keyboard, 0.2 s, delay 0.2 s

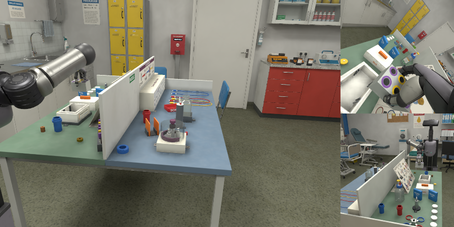R -515 329 1362, -6 100 4, 16 -3 99, 50, tips 12 9 104, 21 71 105, 5 72 105, -8 36 47. Base. Camera 560, 1 34 94, 100 -3 0

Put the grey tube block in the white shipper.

> a20 f29 w5 i1 q1 x15
